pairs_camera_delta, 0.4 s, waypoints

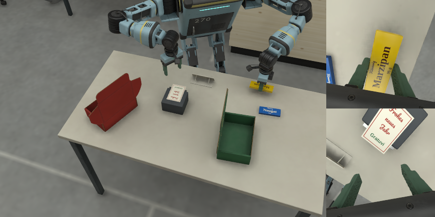R 52 -209 1782, 7 62 78, -84 46 -28, 77. L 541 -124 1822, 8 60 79, 39 -75 53, 42. Base. Camera 1445, -7 -62 -78

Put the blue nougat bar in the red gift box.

R: position x=+1 y=+0 z=+0 rotation rx=+0.0 ry=-0.1 rz=+0.0 | L: position x=+1 y=+0 z=+0 rotation rx=+0.0 ry=-0.1 rz=+0.0 grip=-3 | base forward=+2 left=+1 turn_left=+7.7
